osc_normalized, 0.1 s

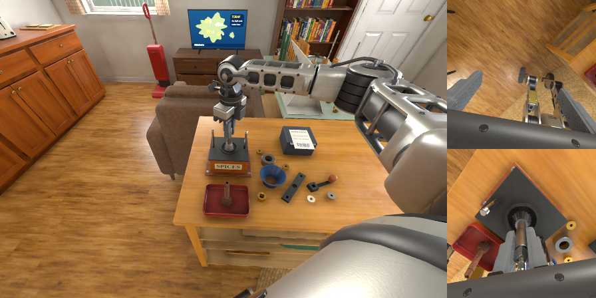R 508 -257 165, 0 0 -100, 46 -89 0, 15. L 417 288 426, 0 0 -100, 0 -100 0, 110. Base. Head -27 46. Camera 112 -36 548, 62 -31 -72, -45 -89 0

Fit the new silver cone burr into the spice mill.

[0.000, 0.000, 0.000, 0.000, 0.000, 0.000, 0.38, 0.000, 0.000, 0.000, 0.000, 0.000, 0.000, -1.00, 0.000, 0.000, 0.000, 0.000, 0.000]
